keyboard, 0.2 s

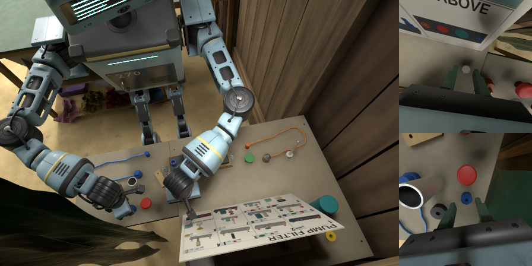R -309 836 161, 0 100 0, 52 0 -86, 44. L -96 862 189, 1 100 -1, -98 1 -18, 35. Base. Camera 889, -5 87 48, 100 6 0

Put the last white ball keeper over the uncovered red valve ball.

L> a1 f8 x25
